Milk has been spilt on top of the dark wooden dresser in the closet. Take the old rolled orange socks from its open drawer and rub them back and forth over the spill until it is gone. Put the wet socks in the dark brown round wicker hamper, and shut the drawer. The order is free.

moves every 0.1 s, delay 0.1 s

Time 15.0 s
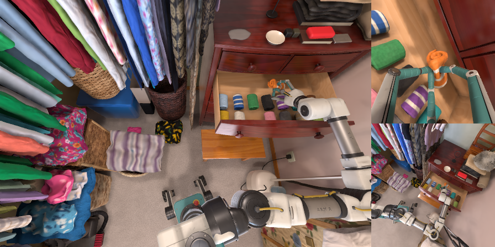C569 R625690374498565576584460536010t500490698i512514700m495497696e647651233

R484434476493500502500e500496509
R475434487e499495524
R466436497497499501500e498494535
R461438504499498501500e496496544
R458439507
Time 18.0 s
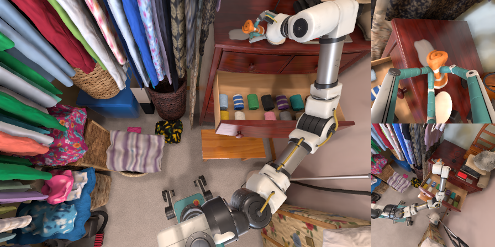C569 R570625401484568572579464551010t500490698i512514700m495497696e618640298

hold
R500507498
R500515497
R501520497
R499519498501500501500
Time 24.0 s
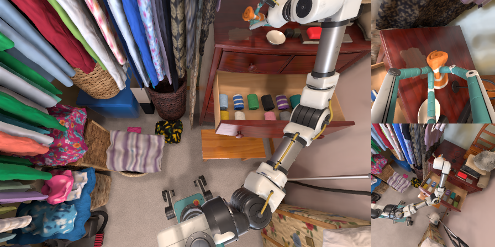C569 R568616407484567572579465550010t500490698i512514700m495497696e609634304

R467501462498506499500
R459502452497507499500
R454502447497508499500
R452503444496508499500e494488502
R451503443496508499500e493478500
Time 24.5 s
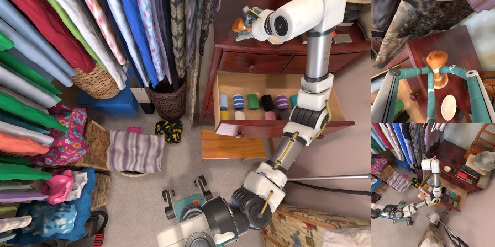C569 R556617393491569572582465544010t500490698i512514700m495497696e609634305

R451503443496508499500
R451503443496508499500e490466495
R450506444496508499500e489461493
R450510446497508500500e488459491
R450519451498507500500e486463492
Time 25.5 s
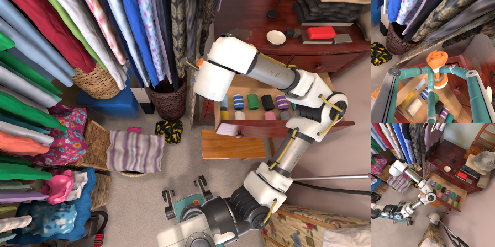C569 R516634355505571570589464530010t500490698i512514700m495497696e598607302

R467565501505496500500e486516517
R468565502506495500500
R468565503506495500500
R468565503507495500500
R468566503507495500500
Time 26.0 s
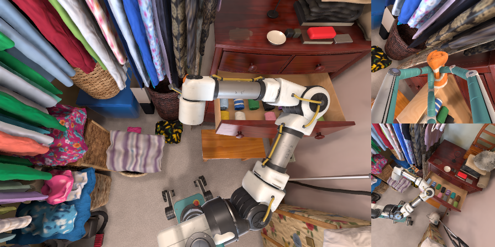C569 R503660356502565576587461531010t500490698i512514700m495497696e591612308

R468566503507495500500e471523522
R468565503507495501500
R468565503507496501500
R468565503506496501500
R468566503506495500500
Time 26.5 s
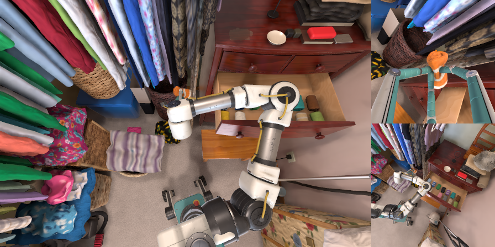C569 R490687359497557582585459532010t500490698i511514700m495497696e577621317

R468566504507495500500
R468566504507495501500e459539514
R469566504507495501500
R469565504507495501500
R469564508507496501500
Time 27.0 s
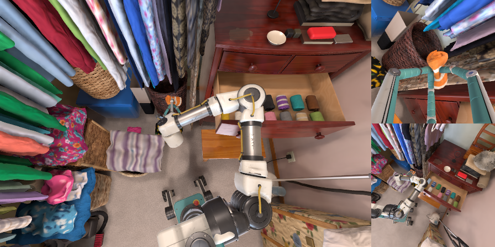C569 R476714361491550586583456534010t500490698i511514700m495497696e560636324

R469563514506497501500
R470559524505498501500
R473553535504500500500
R476545546503502500500
R479537555501503500500
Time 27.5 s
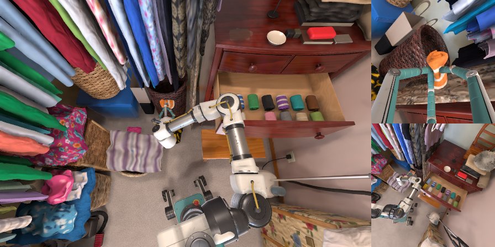C569 R464739371489543590583454532010t500490698i511514700m495497696e545655326

R483529561500504500500e473516495
R485522565499505500500e469509494
R486517568499506501500e467511493
R488516568499506501500e468519491
R491517565e470524490
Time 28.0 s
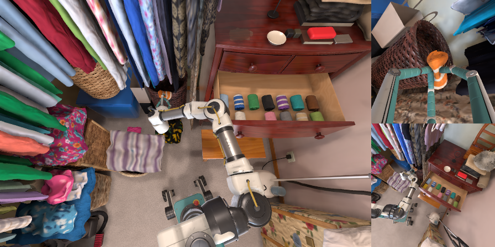C569 R458750397496543590585454526010t500490698i511514700m495497696e533662323

R495518561501502500500e467522487
R499517554504498500500e472523487
R503517548506495500500
R507518543509492501500
R510519540510490501500e483531485
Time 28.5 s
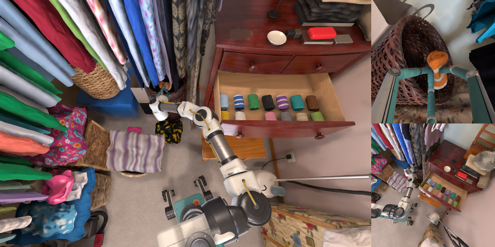C569 R457758421496540592585453524010t500490698i511514700m495497696e522671319

R510518533509491501500e478529483
R507512525507492501500t500512496m512499496e476525482
R504505515t500499499i494488495m501505500e482519486
Rt500476502i516501500m478518504
R501498501501499500500t500465502i531510500m463527504
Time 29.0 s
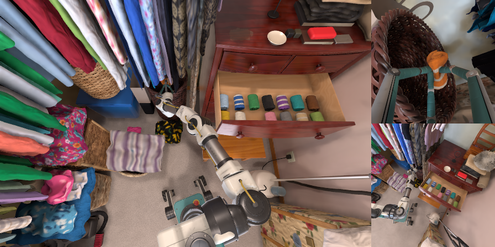C569 R459764433485530594583452528014t500487698i513514700m493497696e515681313

Rt500463501i530513499m464528502
Rt500476499m478515499
Rt500484498i507504499m491506499
Rt500490499
Rm497501500
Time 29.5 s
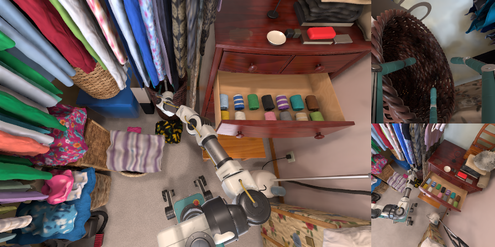C569 R459762435485530594583452528093t500447699i546526699m455527699e514681313

Rt500498500i498499500m500499500
Rt500507500i492496500m507495500
Rt500513500i486492499m514491499
R499503496t500515499i483490498m517489498
Rt500506499i493496499m508495499
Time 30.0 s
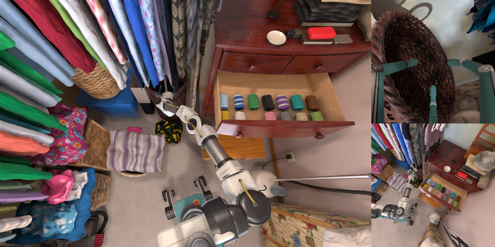C569 R459763434485530594583453529078t500453699i538522699m461523699e514681313

Rt500497501i506503501m494503501
R501500498t500487502i514508502m486508502
Rt500485501i513507501m487507501
Rt500486500m491505500
Rt500489500i503502500m494503500
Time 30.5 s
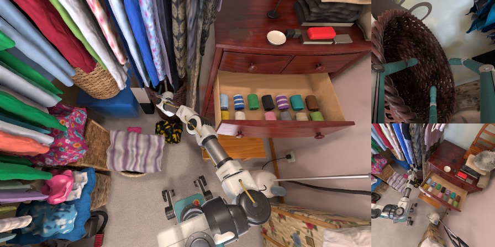C569 R459763434485530594583452529085t500451700i543525699m458524700e514681313

Rt500492500m495502500
hold
Rt500496499
Rt500497499
hold
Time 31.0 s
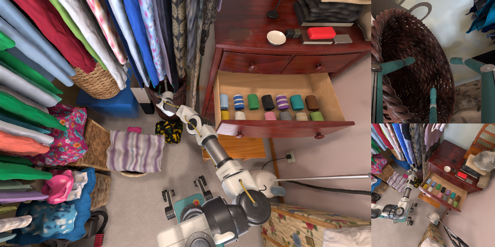C569 R459762435485530594583452529093t500445700i544526700m455527700e514680314

Rt500498500
Rt500498500
Rt500499500
Rm498499500
Rt500499500
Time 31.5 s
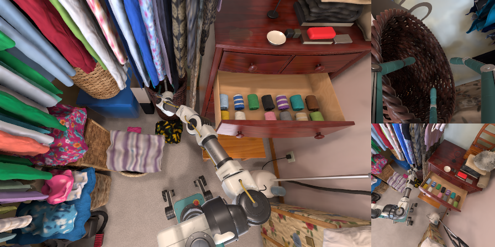C569 R459762434485530594583452529092t500446699i544526700m455527700e514680314

Rt500500499m499499500
Rm499498499
Rt500501500
hold
hold
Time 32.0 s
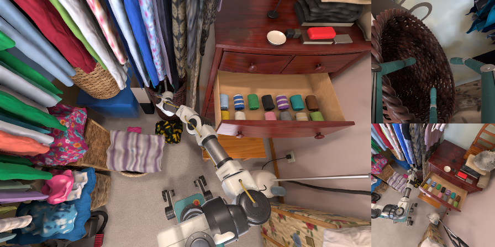C569 R459762434485530594583452529090t500448699i544526700m456526699e514680314

Rm498498500
Rt500499501
Rm498498501
hold
hold
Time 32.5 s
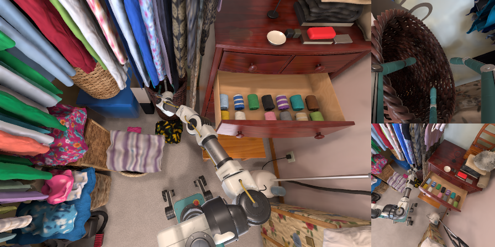C569 R459763434485530594583452529090t500448700i544526700m455526699e514680314

hold
Rt500500499
hold
R500501495501501500500t500503500i496498500m503497500
R498498490500502499500t500505500m504497500
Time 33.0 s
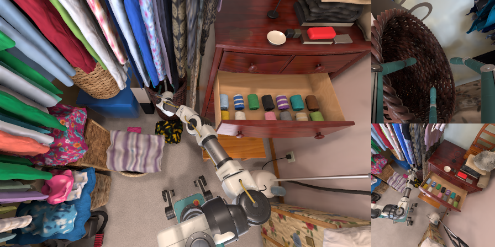C569 R459763434485530594583452529090t500449699i544526700m455526700e514680314

R496492481497504499500t500505500i496497500m504498500
R493482469494507499500t500505500i496497500m504497500
R491473457492510499500t500505500i496497500m504498500
R490469447490511498500t500505500i496498500m505498500
R494471440491509498500t500505500i496498500m505498500
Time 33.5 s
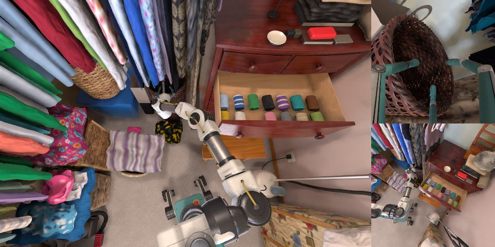C569 R457759426491535593584453526075t500457700i538522700m462522700e516671316

R500475436494504499500t500505500i496498500m505497500
R507479433497499499500t500505500i496498500m505497500e514460508
R511482432499496499500t500505500i496498500m505497500
R514484432500495499500t500505500i496497500m505497500
R515484433499495500500t500505500i496497500m505497500
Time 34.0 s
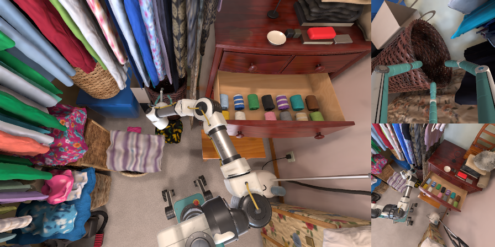C569 R458749398495543590585454526058t500465700i532519700m470518700e521653321

R517484434497495499500t500505500i495497500m505497500
R519482435494496499500t500505500i495498500m505497500e516468502
R521482435491497499500t500505500i495498500m505497500
R522482436490497499500t500505500i495497500m505497500
R522482438489497498500t500505500i495497500m505497500
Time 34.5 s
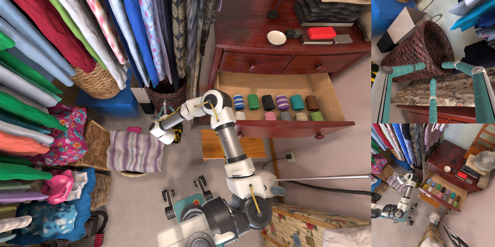C569 R465742371489549587582455535042t500473700i525515700m477513700e528639322

R521483441490497498500t500505500i495497500m505497500
R518484448491498498500t500505500i495497500m505497500
R514488460493499498500t500505500i495497500m505497500
R509492473495499499500t500505500i495497500m505497500
R505495485t500505500i495497500m505497500
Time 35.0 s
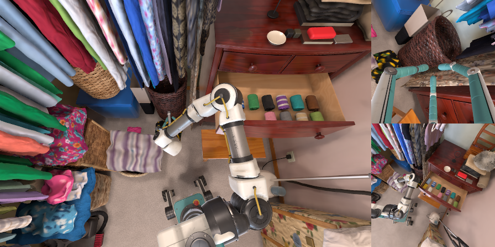C569 R473737350487560579580459544024t500482700i517510700m485509700e536629322

Rt500505500i495497500m505497500
Rt500505500i495497500m505497500
Rt500505500i495497500
Rt500501500i499500500m501499499
Rt500506498i493496497m508495497
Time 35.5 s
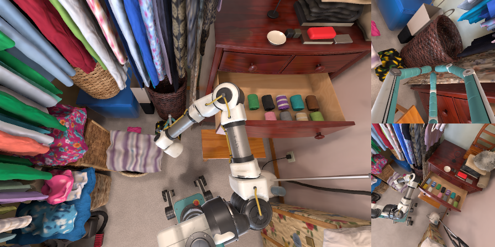C569 R474736347487561578580459545007t500490699i509505700m492505700e537628322

Rt500501500i499499500m500499500
Rt500503499i496497499m504498499
R500500500t500507497i491495496m509495496
Rt500500501i500500501m498501501
Rm497502501
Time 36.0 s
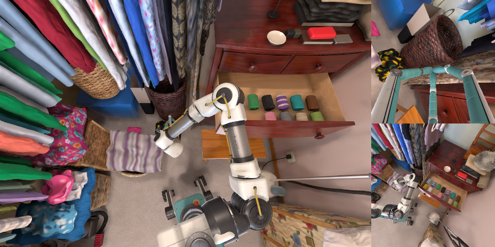C569 R474737347487561578580459545000t500493698i505503698m496502698e537628322

hold
hold
hold
B495500496
B485498488
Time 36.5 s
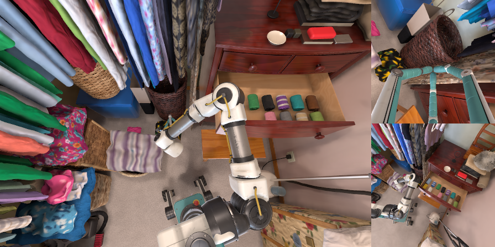C569 R474737348487561578580459545004t500492700i507504700m493504699e537628322

B472495479
B460493470
B450493463
B443492457
B440492454
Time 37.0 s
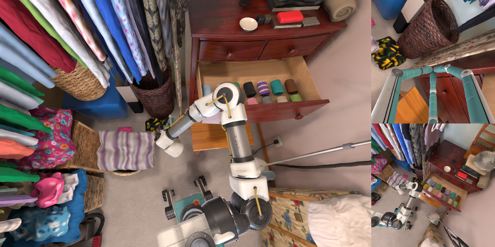C569 R475737347487561578580459545004t500492700i507504700m493504699e538628321

B439492453
R498500499 B441493455
B445493458
B453494464
B463495471
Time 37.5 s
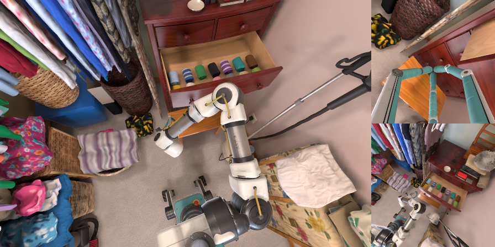C569 R473737348487561578580459545004t500492700i507504700m493504699e533628325

B474496480
B487497490
hold
hold
hold
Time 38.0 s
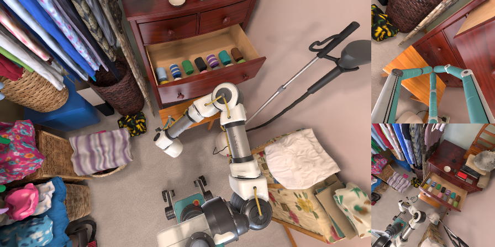C569 R473737347487561578580459545004t500492700i507504700m493504699e536628321

hold
hold
hold
hold
R501499499
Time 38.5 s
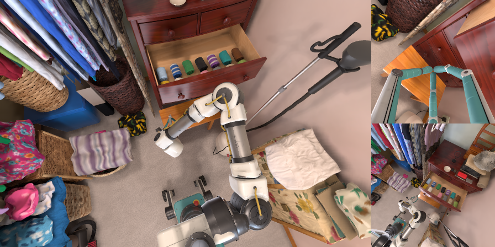C569 R474737347487561578580459545004t500492700i507504700m493504699e537628322

R506496502
R513492507499501500500
R525485514498503501500
R537478521498504502500
R547473526497505502500
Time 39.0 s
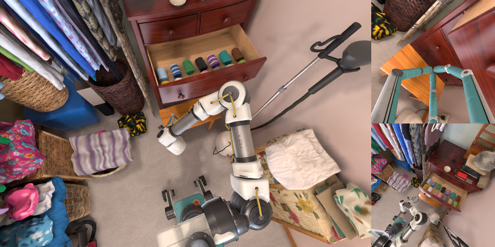C569 R479734351488562578581460544004t500492700i507504700m493504699e542626322

R553469530497505502500e580486491
R555468531497506502500e591496488
R556468532497506502500e597506484
R555469532497505502500e594513478
R550471531497505502500e581513476
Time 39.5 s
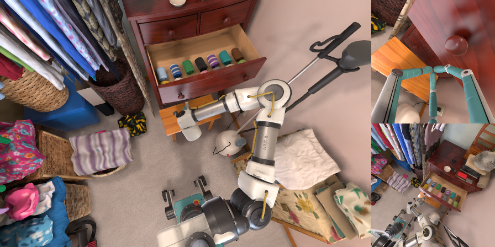C569 R499723362492565576585464539004t500492700i507504700m493504699e574621319

R537476530498504502500e555507479
R523482529
R508491529
R498496529501500500500
R492498529502499500500
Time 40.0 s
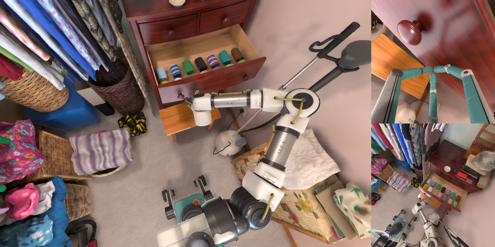C569 R512715376494567574587467536004t500492700i507504700m493504699e595624311

R490499531
R487499540503498500500
R484499550503498500500i505502502e480505511
R481499556503498501500i506503502e474506513
R480499559504498501500i507503502e471508514
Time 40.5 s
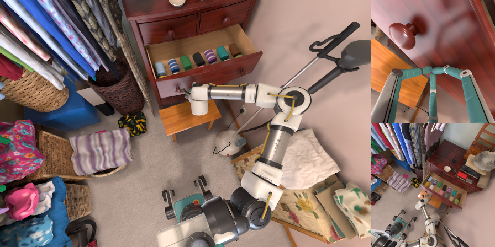C569 R508715392493565576586466537002t500491700i503502698m492504700e590625314

R480499560504498501500i508503502e471511514
R480499559504498501500e469513514
R480498559504497501500i509504503e467514514
R480499559
R480499559504497500500i509504503
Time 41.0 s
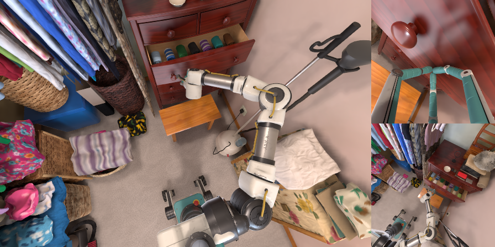C569 R500715416490561578586465538003t500491700i504503698m492504700e578628319

R481498558i510504503
R482498552504498501500i510504503
R484498546503498501500
R487499539503498501500i508503503
R489499534
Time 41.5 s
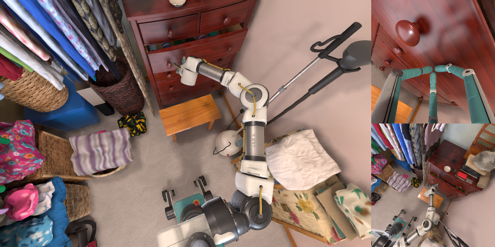C569 R493714438488559580585464539007t500491700i510505700m492504700e564635323

R490499529502499500500i504501502
R491499525502499500500i502501501
R493499520502499500500i501500501
R495499515i500501500
R496499512i499500500
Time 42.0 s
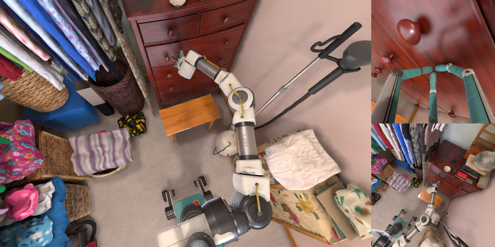C569 R489714450486557581584464540007t500491700i511505701m492504700e554643325

R496499509501499501500i499500499
R497499506i499499500
Ri499499500
hold
Ri503501501
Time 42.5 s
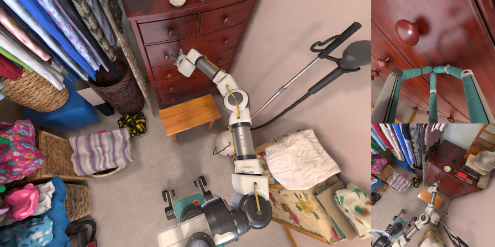C569 R488714454485556581584464540003t500491700i506503699m492504700e551646326

hold
Ri504502501
R500498495t500495500i510505502m496502500
R502496489499500499500t500490500i516509502m491505500
R506491478498500499500t500485500i523512501m487508500
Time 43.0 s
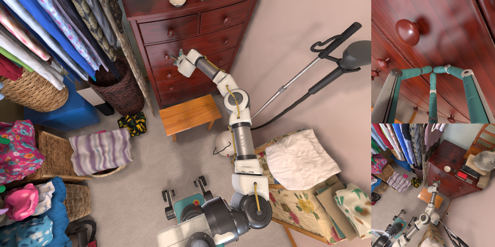C569 R488714453485556581584464540005t500490700i506504699m492505700e551647325

R510486464496500499500t500487500i523513500m488507500e528472496
R515483454494500499500i513507499m493504500
R516482448493500499500i498499500
R515484451494500499500i493496500
R512488461495500499500i493496500
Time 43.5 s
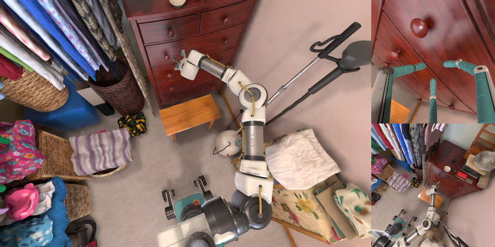C569 R493709438486561578584466543044t500474700i528516700m477513700e563635324

R507491474496500499500
R503495485
Ri499500500
R500498497
hold
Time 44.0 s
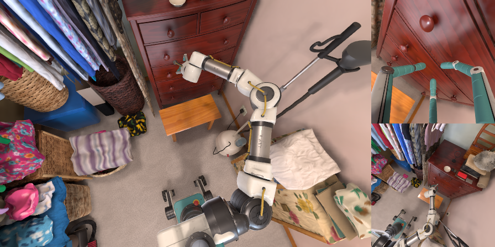C569 R495707430486564575583467544040t500473700i524513699m477513700e571630321

hold
hold
hold
R500498499
hold
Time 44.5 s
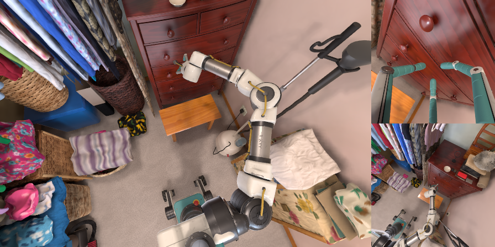C569 R495707430486564575583467544040t500473700i523513699m477513700e571630321

hold
hold
hold
hold
hold
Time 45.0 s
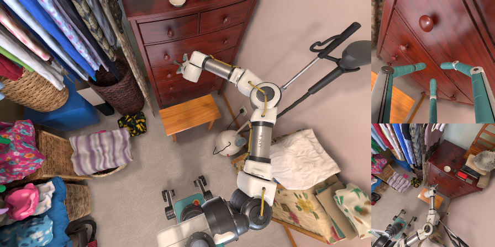C569 R496707430486564575583467544040t500473700i523513699m477513700e571630321

hold
hold
hold
hold
hold
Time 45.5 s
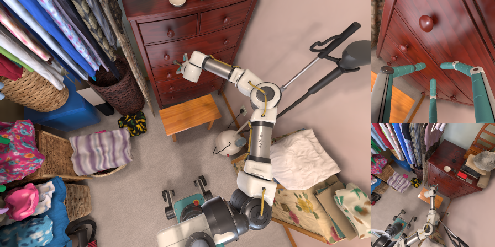C569 R496707430486564575583467544040t500473700i523513699m477513700e571630321

hold
hold
hold
hold
hold
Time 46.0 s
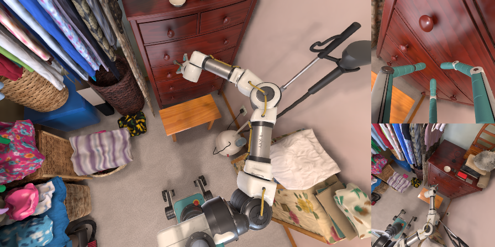C569 R496707430486564575583467544040t500473700i523513699m477513700e571630321

done
